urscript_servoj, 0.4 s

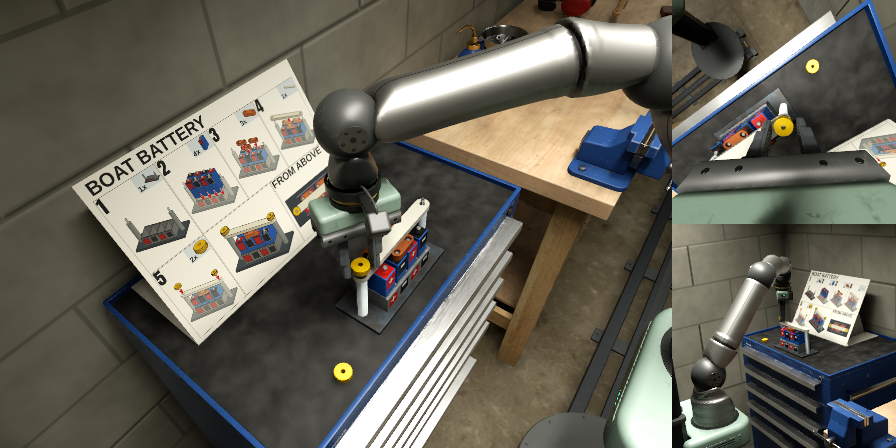R joints 3 38 53 76 -24 81 -103, 525 289 1093, -8 5 -100, 48 88 1, 35. Torso joints 504. Camera 269 608 1603, 47 -51 -72, -78 -63 -7
servoj([0.0440, 0.6568, 0.9164, 1.3194, -0.4148, 1.4207, -1.8055])
rq_move(175)
set_torso([0.504])

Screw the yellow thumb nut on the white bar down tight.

servoj([0.0830, 0.6724, 1.0318, 1.3707, -0.5715, 1.4092, -2.2391])
